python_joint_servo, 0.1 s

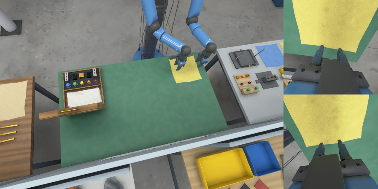R joints -35 20 80 0 -99 -55, 469 57 66, 0 0 -100, 100 0 0, 47. L joints 6 6 98 0 -104 -96, 471 256 66, -1 0 -100, -100 0 1, 47. Torso joints 801. Base. Camera 1043 -454 1166, -32 13 -94, 20 98 7
right.servo_j([-0.607, 0.340, 1.392, 0.006, -1.733, -0.960])
right.gripper.move(0.047)
left.servo_j([0.103, 0.111, 1.703, 0.000, -1.821, -1.677])
left.gripper.move(0.047)
torso.move(0.801)
base.move(0.000, 0.000, 0.000)

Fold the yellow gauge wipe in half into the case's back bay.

right.servo_j([-0.605, 0.330, 1.311, 0.005, -1.639, -0.963])
left.servo_j([0.099, 0.109, 1.609, 0.000, -1.720, -1.673])
